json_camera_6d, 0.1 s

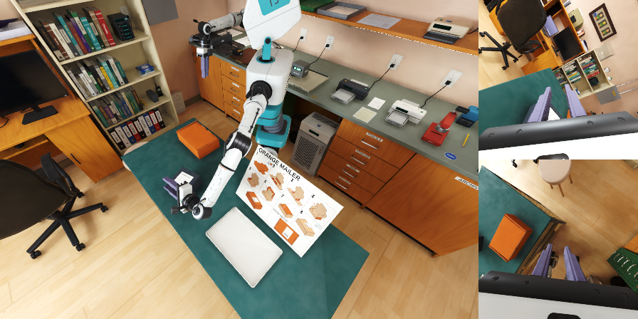R -223 -551 1303, -10 77 63, 32 -58 75, 30. L -339 110 933, -74 -37 56, 9 -88 -46, 34. Base. Camera 920, -2 -64 -77
{"right": {"position": [-0.223, -0.551, 1.303], "rotation": [-0.943, -0.275, 0.187, 0.317, -0.578, 0.752], "gripper": 0.030}, "left": {"position": [-0.339, 0.110, 0.933], "rotation": [-0.661, 0.291, -0.691, 0.092, -0.883, -0.460], "gripper": 0.034}, "base": [0.000, 0.000, 0.000]}

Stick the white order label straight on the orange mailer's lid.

{"right": {"position": [-0.223, -0.551, 1.303], "rotation": [-0.943, -0.274, 0.187, 0.317, -0.578, 0.752], "gripper": 0.030}, "left": {"position": [-0.334, 0.133, 0.926], "rotation": [-0.597, 0.328, -0.732, 0.088, -0.880, -0.466], "gripper": 0.034}, "base": [0.000, 0.000, 0.000]}
